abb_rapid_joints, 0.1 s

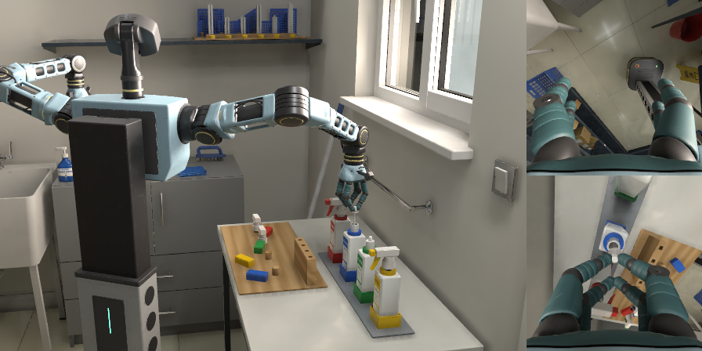R joints 41 115 -70 93 -71 65 21, 262 -629 251, -1 0 -100, -73 68 1, 5, tips 19 -9 131, 19 12 132, -19 5 130, -19 -5 130. L joints 28 112 -13 117 115 -96 111, 341 409 436, 0 0 -100, 0 -100 0, 112, tips 19 66 131, 19 -66 131, -19 -66 131, -19 66 131. Torso joints 830. Base. Camera -1424 -888 840, 91 30 -28, 31 -95 0
T_ROB_R: MoveAbsJ [41.2,114.9,-69.9,92.9,-71.3,65.3,20.6], vmax, fine, tool0;
T_ROB_R: g_MoveTo 4.8;
T_ROB_R: Set_thumb [18.8,-9.5,131.2];
T_ROB_R: Set_index [18.6,11.5,131.8];
T_ROB_R: Set_middle [-18.6,5.2,129.7];
T_ROB_R: Set_ring [-18.6,-5.2,130.0];
T_ROB_L: MoveAbsJ [28.4,111.6,-13.1,117.4,114.7,-95.6,110.8], vmax, fine, tool0;
T_ROB_L: g_MoveTo 111.7;
T_ROB_L: Set_thumb [18.6,66.1,131.0];
T_ROB_L: Set_index [18.6,-66.1,131.0];
T_ROB_L: Set_middle [-18.6,-66.1,131.0];
T_ROB_L: Set_ring [-18.6,66.1,131.0];
Set_torso [830.4];
Set_base [0.0,0.0,0.0];

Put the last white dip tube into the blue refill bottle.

T_ROB_R: MoveAbsJ [39.8,111.8,-73.3,91.7,-72.3,59.9,21.2], vmax, fine, tool0;
T_ROB_R: g_MoveTo 0.0;
T_ROB_R: Set_thumb [18.8,7.1,123.0];
T_ROB_R: Set_index [18.6,-13.0,119.1];
T_ROB_R: Set_middle [-18.6,-13.2,118.4];
T_ROB_R: Set_ring [-18.6,13.4,118.7];
T_ROB_L: MoveAbsJ [28.4,111.6,-13.2,117.4,114.7,-95.6,110.8], vmax, fine, tool0;
